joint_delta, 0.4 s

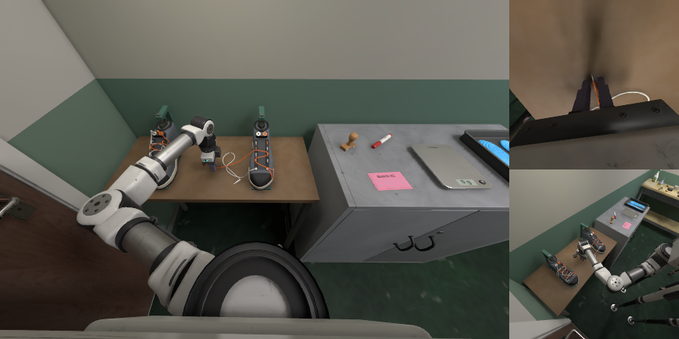R joints -68 82 92 94 98 89 -118, 744 194 13, 0 0 -100, 100 4 0, 15. Torso joints 618. Base. Camera 246 1 604, 63 1 -77, 1 -100 0

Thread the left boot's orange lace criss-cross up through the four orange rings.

R508498502507502499484500 B500500500
